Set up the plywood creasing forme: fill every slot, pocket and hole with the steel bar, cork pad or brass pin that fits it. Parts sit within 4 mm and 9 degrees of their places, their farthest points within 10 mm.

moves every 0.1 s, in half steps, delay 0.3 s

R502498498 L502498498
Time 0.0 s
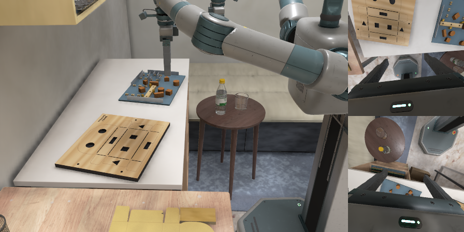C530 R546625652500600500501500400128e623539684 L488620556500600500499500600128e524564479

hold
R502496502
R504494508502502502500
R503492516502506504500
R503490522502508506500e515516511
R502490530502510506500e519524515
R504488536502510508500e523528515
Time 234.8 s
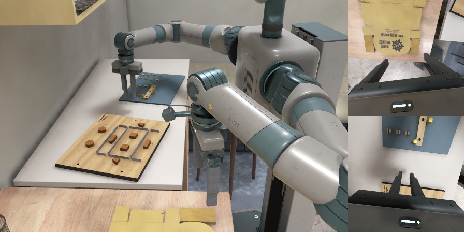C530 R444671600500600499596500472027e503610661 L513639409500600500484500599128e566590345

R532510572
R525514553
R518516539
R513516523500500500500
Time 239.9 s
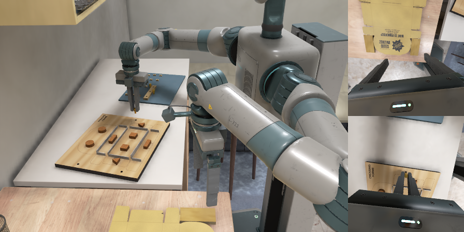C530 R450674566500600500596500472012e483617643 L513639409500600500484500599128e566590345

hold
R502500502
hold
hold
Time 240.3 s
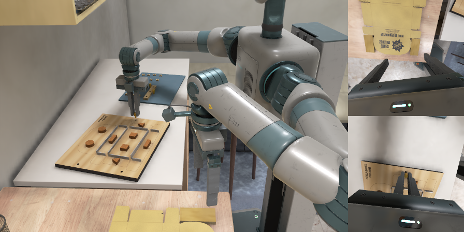C530 R450677566500600500596500472012e483619643 L513639409500600500484500599128e566590345

hold
hold
hold
R502498502500502500500
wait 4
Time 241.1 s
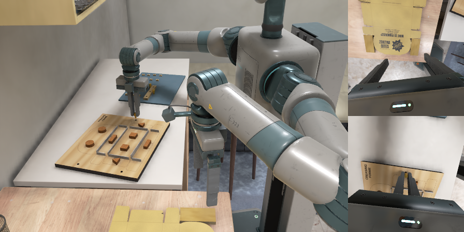C530 R450678566500600500596500472012e484619643 L513639409500600500484500599128e566590345

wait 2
R500502502
R500506502
R500510502
R502512500
R502514500
R502514500
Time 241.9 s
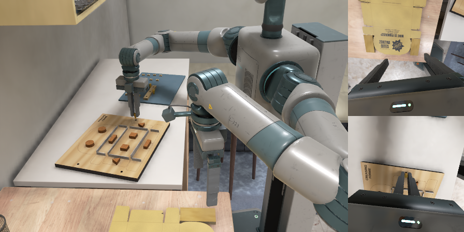C530 R450679566500600500596500472012e484619643 L513639409500600500484500599128e566590345

R502518500
R502520500
R502526500e502508500
R502530502e502506500
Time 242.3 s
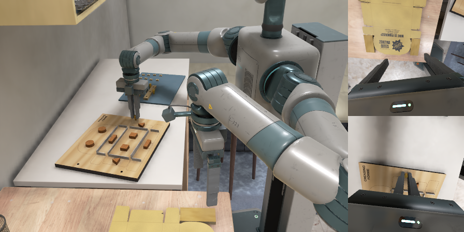C530 R450681566500600500596500472012e484620643 L513639409500600500484500599128e566590345

R502526502500498500500
hold
hold
R502518502
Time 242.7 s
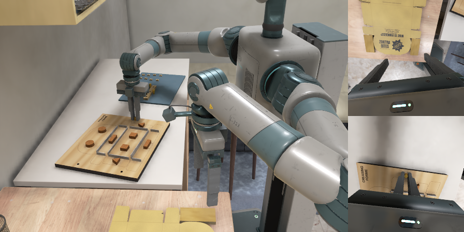C530 R450683566500600500596500472012e484621644 L513639409500600500484500599128e566590345

hold
R502516502
R502508502
R502500502500500500510
R502500502500500500505
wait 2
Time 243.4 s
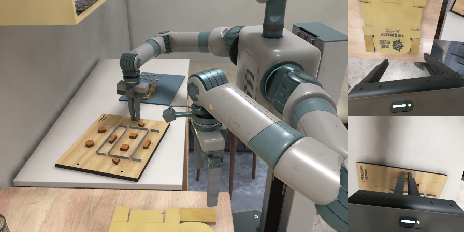C530 R450684566500600500596500472012e484621643 L513639409500600500484500599128e566590345

R504496500
R504484500
R502468502
R503450512
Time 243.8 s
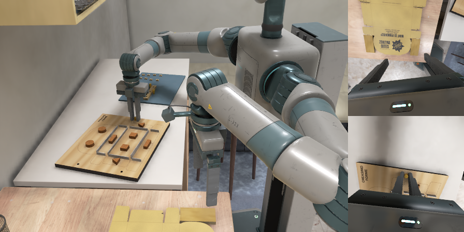C530 R449684566500600500596500472017e484621643 L513639409500600500484500599128e566590345

R508440529500500500510
R517444559
R523458589
R530476616500498500500
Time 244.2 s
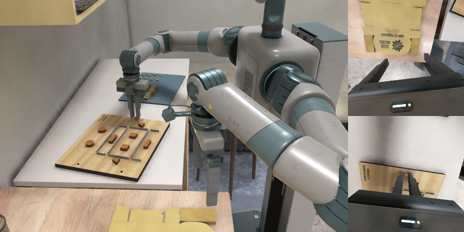C530 R450678567500600500596500472020e485617645 L513639409500600500484500599128e566590345

R533488628
R535494632
R533496632500498500500
R533498632
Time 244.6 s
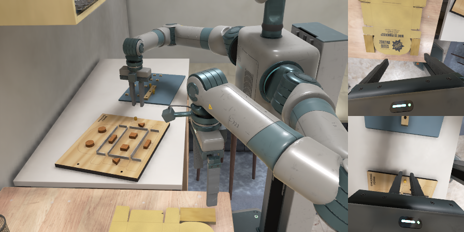C530 R454671583500600500596500473027e500612658 L513639409500600500484500599128e566590345

R533500630500498500500
R531502624502498500500
R530504612502498500500
R525506596
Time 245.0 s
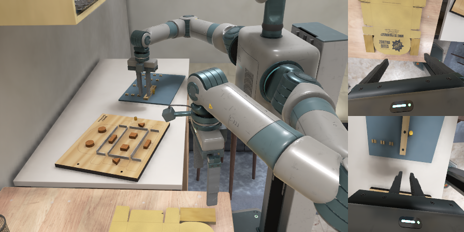C530 R459671607500600499597500474027e521605670 L513639409500600500484500599128e566590345

R521510581500498500500
R517514563
R514516545
R509516527
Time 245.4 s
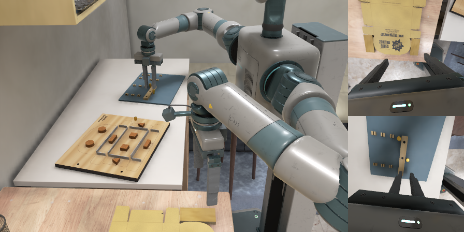C530 R464672626500600500597500475027e536599674 L513639409500600500484500599128e566590345

R505514514
hold
hold
hold
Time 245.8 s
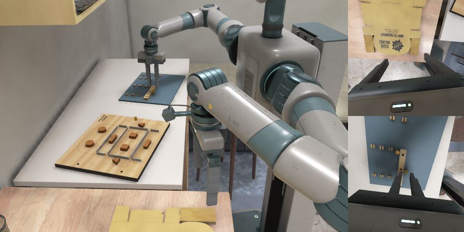C530 R466675634500600499597500476027e540597675 L513639409500600500484500599128e566590345

hold
hold
hold
R502498496
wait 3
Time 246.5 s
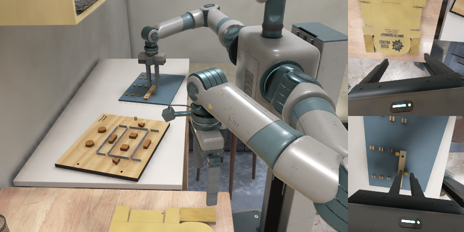C530 R466676635500600500597500476027e540597675 L513639409500600500484500599128e566590345

R502510500500500500496
R502520500
R502528500
R500526500
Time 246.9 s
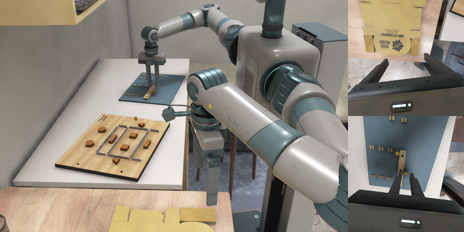C530 R466676634500600500597500476027e540597675 L513639409500600500484500599128e566590345

R500520500
R502514500
R502508500
hold
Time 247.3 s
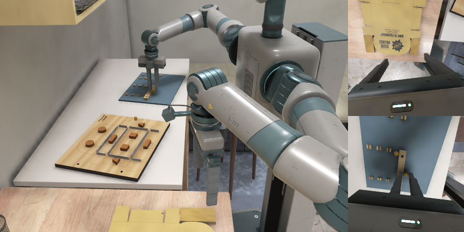C530 R466681634500600500597500476023e539598675 L513639409500600500484500599128e566590345

hold
R502498498500500500477
hold
hold
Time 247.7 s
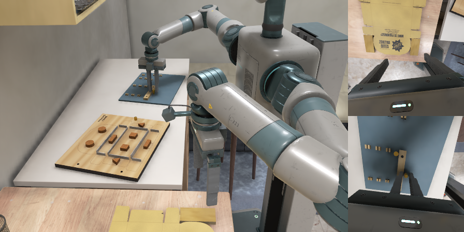C530 R466682634500600500597500476023e539598675 L513639409500600500484500599128e566590345

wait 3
R502484500
R502468500
R502444500
R500432492
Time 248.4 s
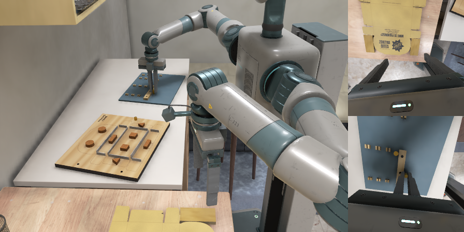C530 R466682634500600500597500476012e539598675 L513639409500600500484500599128e566590345

R496434462
R492448423
R488468389
R485482373
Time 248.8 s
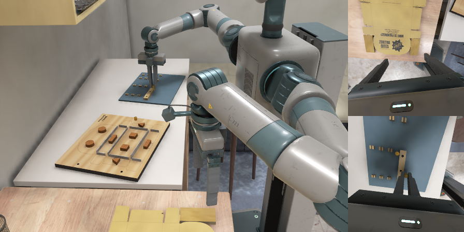C530 R466673634500600500597500476012e539597675 L513639409500600500484500599128e566590345

R485492367e392536466
R485496367500502500500e384530455
R485496367e383532447
R487498367e379536435
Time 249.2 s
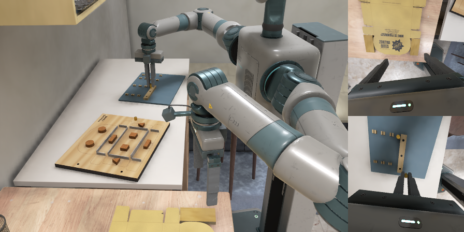C530 R463667614500600500597500476012e524604671 L513639409500600500484500599128e566590345

R487498367e382534429
R487500367
R485498367
R485498367
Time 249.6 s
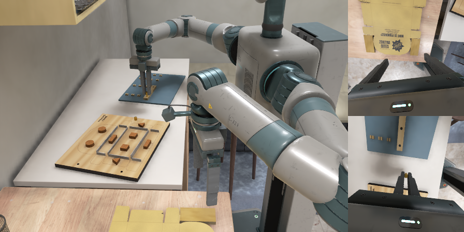C530 R460667591500600501597500475012e503609660 L513639409500600500484500599128e566590345

R485498367500502500500
R485498367
R485498367e408510385
R485498367e416486387
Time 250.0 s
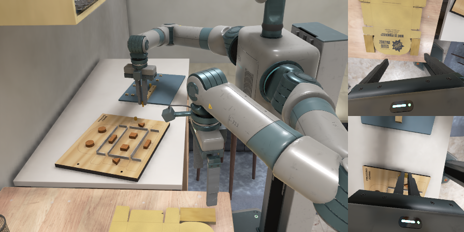C530 R458667567500600500597500475012e482614643 L513639409500600500484500599128e566590345

R485498367e424480386
R485498367498502502500e433488378
R485498367e443500377
R485498369e451502375
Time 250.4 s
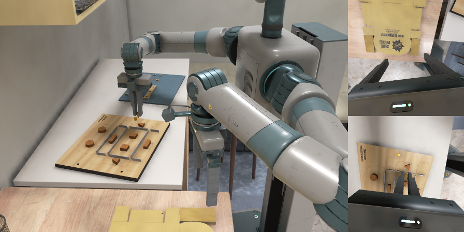C530 R455667542500600501597500474012e466614622 L513639409500600500484500599128e566590345

R485498369
R485498369
R485500369
R485500371
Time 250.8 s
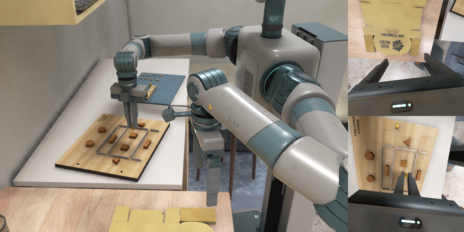C530 R452667518500600501596500473012e457613598 L513639409500600500484500599128e566590345

R487506379498502500500
R488512391
R489522411
R492532431
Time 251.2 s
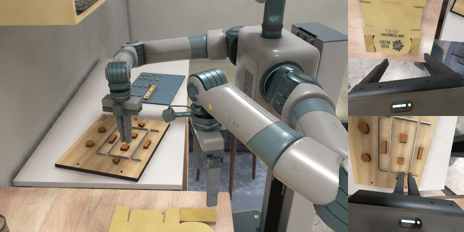C530 R449668494500600501596500473012e453613575 L513639409500600500484500599128e566590345

R496538458
R499538480
R500528496
R500520502
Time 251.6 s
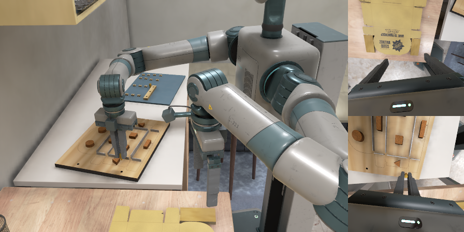C530 R447672478501600501596499472012e453616562 L513639409500600500484500599128e566590345

hold
R502504502
hold
hold
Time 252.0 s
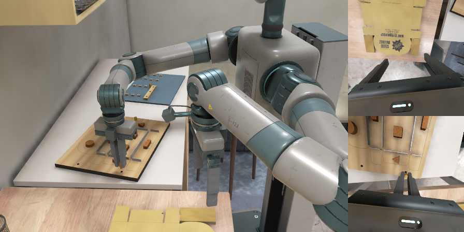C530 R446677477500600500596500472012e454619561 L513639409500600500484500599128e566590345

hold
hold
hold
R502498504
R502498506
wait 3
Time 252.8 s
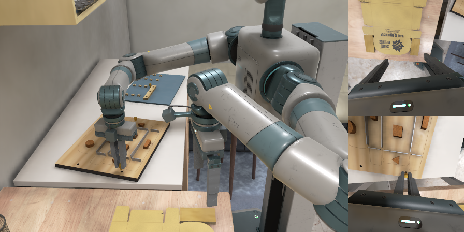C530 R446678477500600500596500472012e454619561 L513639409500600500484500599128e566590345

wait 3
R502500502
R502504502500500502500
R502508502
R502510502
R502512502
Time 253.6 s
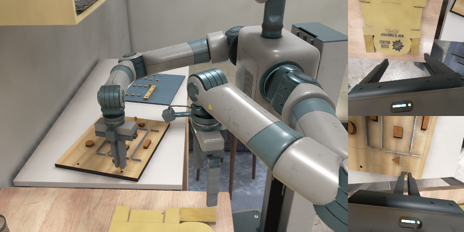C530 R446678477500600500596500472012e454619562 L513639409500600500484500599128e566590345

R502514502
R502516502
R502518502
R502524502
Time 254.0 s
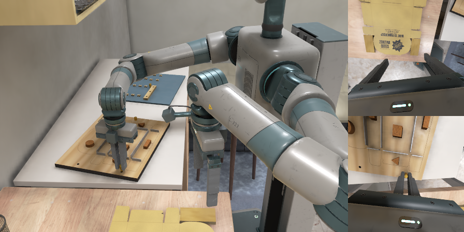C530 R446680477500600500596500472012e454620562 L513639409500600500484500599128e566590345

R502528502e502510498
R502528502
hold
hold
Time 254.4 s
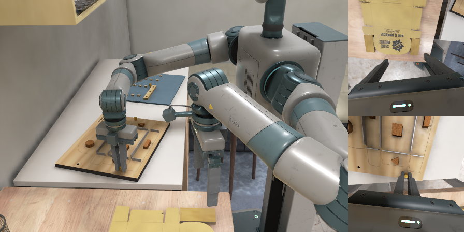C530 R446682477499600500596501472012e454621562 L513639409500600500484500599128e566590345

hold
hold
R502522504
R502524504
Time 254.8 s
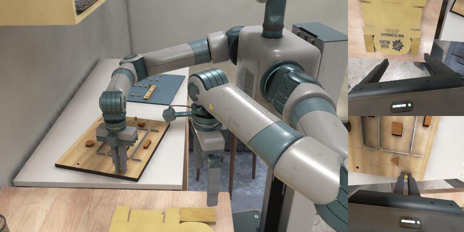C530 R446683477499600500596501472012e454621562 L513639409500600500484500599128e566590345

R502524504
hold
hold
hold
R504510504
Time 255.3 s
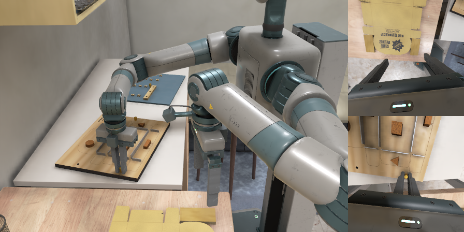C530 R446684477499600500596501472012e454621562 L513639409500600500484500599128e566590345

R504500504500500498510
R504498504500500498505
R504494504
R504476504
R504458502
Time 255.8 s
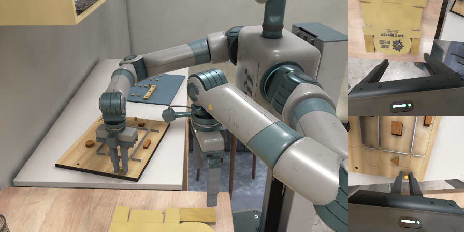C530 R446684477500600500596500472017e454621562 L513640409500600500484500599128e566590345

R502458502
R500472500
R500488502
hold
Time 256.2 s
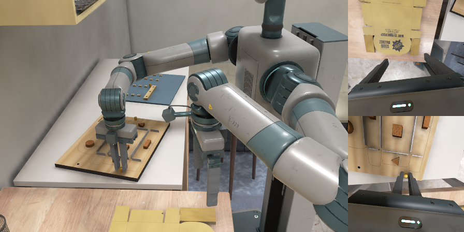C530 R446679477500600500596500472017e454619562 L513639409500600500484500599128e566590345

hold
R502498502500500502483
hold
hold
hold
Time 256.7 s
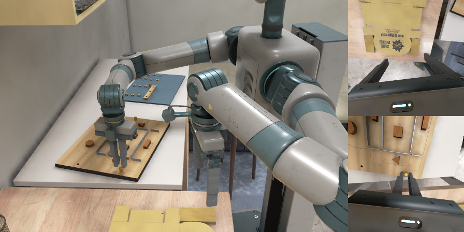C530 R446677477500600500596500472017e453618562 L513639409500600500484500599128e566590345

R502502502
R502508502
R502516502
R502524502
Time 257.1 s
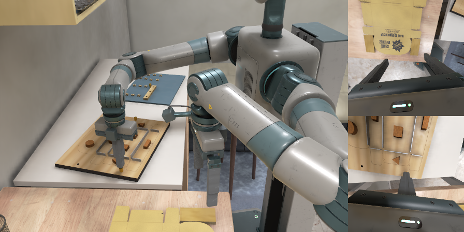C530 R446677477499600500596501472000e453618562 L513639409500600500484500599128e566590345

R502530502
R502538502
R502542502
R500538502500500498500
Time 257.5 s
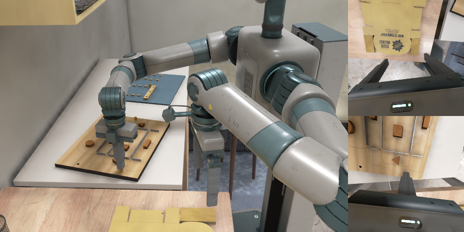C530 R446679477499600500596501472000e454619562 L513639409500600500484500599128e566590345

hold
hold
hold
R502516500
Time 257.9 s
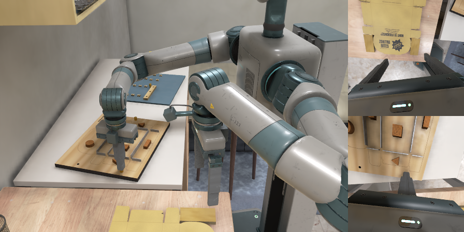C530 R446680477499600500596501472000e454620562 L514639409500600500484500599128e566590345

R502496500
R502480500
R502464504
R505450520
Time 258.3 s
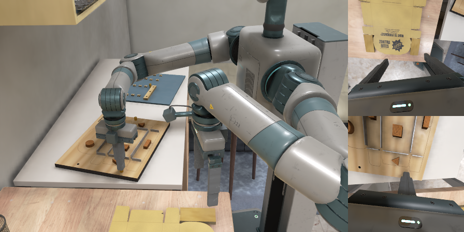C530 R446680477500600500596500472000e454620561 L513640409500600500484500599128e566590345

R508450540500500502526
R508464573500500500500
R509478599e499488592
R509490621
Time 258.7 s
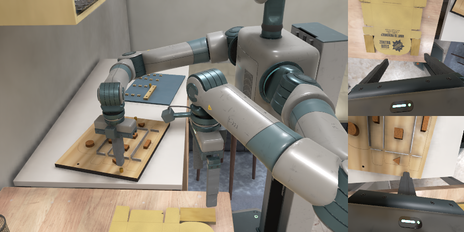C530 R447673480500600500596500472010e453616564 L513639408500600500484500599128e566590345

R511494629500498500500
R515498633
R515498633
R515498633500498498500
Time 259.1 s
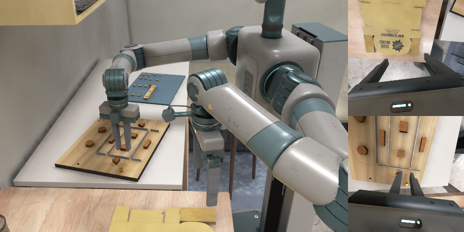C530 R448671499499600500596501472026e454615583 L513639409500600500484500599128e566590345

R513498633
R513500633
R513500633502498500500
R513500633e562486618
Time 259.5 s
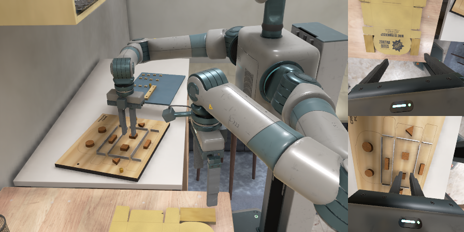C530 R450670522499600499596500474026e460616607 L513639409500600501484499599128e566590345

R513498633
R513498633
R513500633
R513500633500498498500
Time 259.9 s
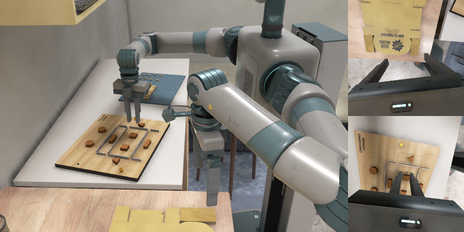C530 R452671546499600500597501475026e471614629 L513639409500600501484499599128e566590345

R513500633
R513498633
R513498631
R513498631502498500500
